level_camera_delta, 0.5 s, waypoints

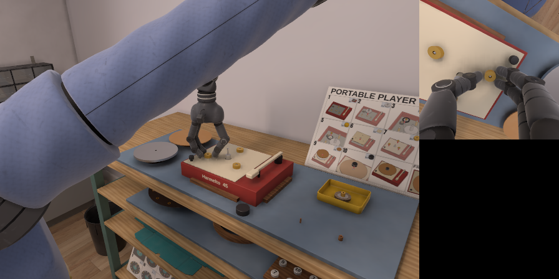R -18 417 894, -1 100 0, -94 -1 33, 25, tips 0 -25 176, 15 23 178, -15 23 177. Base. Camera 506, -1 39 92, 100 3 0

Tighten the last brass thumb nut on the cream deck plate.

R500500502501390501501t500500500i500500500m500500500 B500500500
